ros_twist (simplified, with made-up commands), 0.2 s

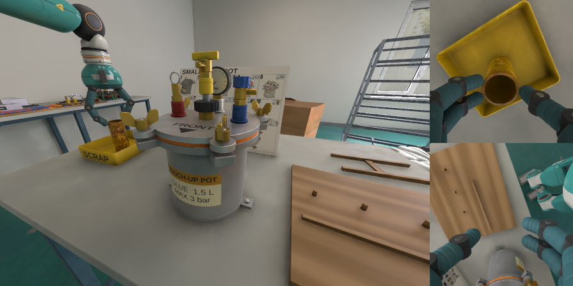R 296 -172 281, 0 -1 -100, -89 46 0, 47, tips 0 -33 145, 12 32 147, -12 32 147. L 553 423 112, 0 -1 -100, 78 -63 1, 41, tips 0 29 146, 12 -28 147, -12 -29 147. Base. Head 13 24. Camera 198 21 223, 89 21 -41, 23 -97 0

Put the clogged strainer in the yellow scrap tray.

right_twist: {linear: {x: 0.000, y: 0.000, z: 0.000}, angular: {x: 0.00, y: 0.00, z: 0.00}}
right_gripper: {position: 0.048}
right_thumb: {thumb_x: 0.000, thumb_y: 0.000, thumb_z: 0.000}
right_index: {index_x: 0.000, index_y: 0.000, index_z: 0.000}
right_middle: {middle_x: 0.000, middle_y: 0.000, middle_z: 0.000}
left_twist: {linear: {x: -0.019, y: -0.004, z: 0.130}, angular: {x: 0.00, y: 0.00, z: 0.00}}
left_gripper: {position: 0.056}
left_thumb: {thumb_x: 0.000, thumb_y: 0.052, thumb_z: -0.001}
left_index: {index_x: 0.000, index_y: -0.052, index_z: 0.000}
left_middle: {middle_x: 0.000, middle_y: -0.047, middle_z: 0.000}
cmd_vel: {linear: {x: 0.000, y: 0.000}, angular: {z: 0.00}}
head: {pan: 0.00, tilt: 0.00}
